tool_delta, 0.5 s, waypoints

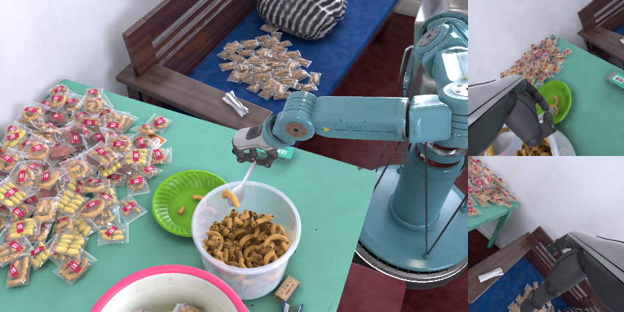R 95 804 1306, 0 100 0, -93 0 38, 96, tips 15 -12 123, 21 106 124, 4 106 125. L 50 901 764, 9 100 3, 94 -8 -34, 0, tips 17 -36 107, 19 -55 108, 7 -45 63. Camera 1085, 0 75 66, 100 -1 0

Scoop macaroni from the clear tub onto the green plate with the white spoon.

R500500500 L529424488502499469500t505479486i504517488m500500500
